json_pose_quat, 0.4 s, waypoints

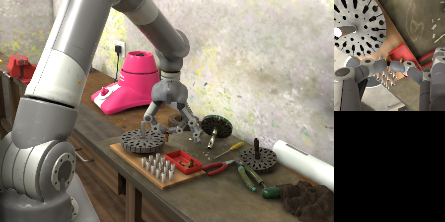R 501 352 107, 0 0 -100, 88 -48 0, 5, tips 0 -17 159, 30 103 173, 0 11 160, -30 95 176. Camera -4 -672 611, 41 84 -35, 91 -42 5
{"arm": {"position": [0.501, 0.352, 0.107], "rotation": [0.000, 0.860, 0.511, 0.001], "gripper": 0.005, "thumb": [0.000, -0.017, 0.159], "index": [0.030, 0.103, 0.173], "middle": [0.000, 0.011, 0.160], "ring": [-0.030, 0.095, 0.176]}}

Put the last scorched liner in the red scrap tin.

{"arm": {"position": [0.520, 0.320, 0.063], "rotation": [0.000, 0.853, 0.522, 0.001], "gripper": 0.000, "thumb": [0.000, -0.012, 0.156], "index": [0.030, 0.110, 0.170], "middle": [0.000, 0.005, 0.157], "ring": [-0.030, 0.098, 0.175]}}
